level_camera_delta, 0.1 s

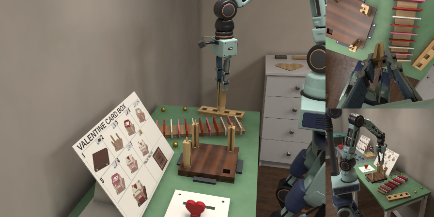R 208 377 1062, -1 100 3, -32 -3 95, 23. Base. Camera 1464, -2 40 92, 100 6 0

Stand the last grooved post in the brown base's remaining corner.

R495498447500516501478 B500500500
